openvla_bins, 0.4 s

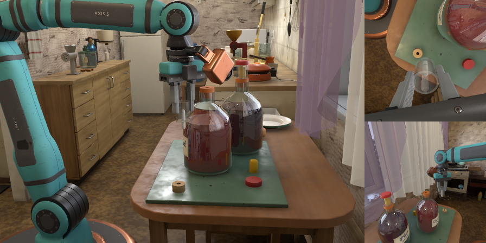R 2 -37 932, 3 97 26, 83 -17 53, 36. Camera 442, -3 -96 -26

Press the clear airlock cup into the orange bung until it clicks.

144 57 143 128 128 128 62
